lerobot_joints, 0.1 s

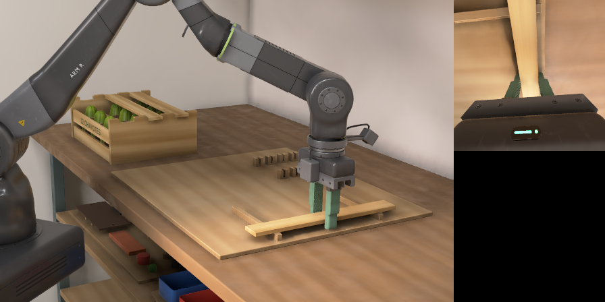R joints 67 52 63 0 65 -29, 239 -591 24, 0 0 -100, -61 -79 0, 35. Torso joints 381. Camera -1004 -939 505, 88 38 -27, 40 -92 1
{"j1.pos": 67.0, "j2.pos": 51.8, "j3.pos": 63.2, "j4.pos": -0.1, "j5.pos": 65.0, "j6.pos": -29.0, "grip.pos": 32, "t1.pos": 381.0}

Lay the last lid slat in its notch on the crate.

{"j1.pos": 67.0, "j2.pos": 51.1, "j3.pos": 62.9, "j4.pos": -0.1, "j5.pos": 66.1, "j6.pos": -29.1, "grip.pos": 0, "t1.pos": 381.2}
